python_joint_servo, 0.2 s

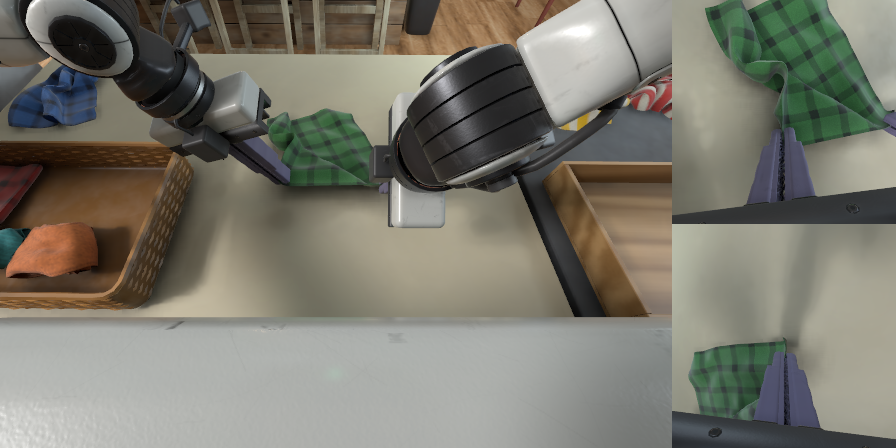R joints 134 18 -124 135 -101 60 26, 398 -81 815, 50 0 -87, -87 1 -50, 2. L joints 110 49 -106 123 96 -58 71, 419 90 814, 19 -37 -91, -8 -93 36, 3. Torso joints 193. Base. Head 0 60. Camera 137 0 1145, 50 0 -87, 0 -100 0
right.servo_j([2.342, 0.318, -2.159, 2.348, -1.763, 1.045, 0.446])
right.gripper.move(0.002)
left.servo_j([1.917, 0.853, -1.853, 2.150, 1.671, -1.011, 1.235])
left.gripper.move(0.003)
torso.move(0.193)
base.move(0.000, 0.000, 0.000)
head.move(0.000, 1.046)

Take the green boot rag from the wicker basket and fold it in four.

right.servo_j([2.342, 0.318, -2.158, 2.350, -1.764, 1.046, 0.448])
right.gripper.move(0.017)
left.servo_j([1.918, 0.856, -1.852, 2.150, 1.673, -1.012, 1.233])
left.gripper.move(0.010)
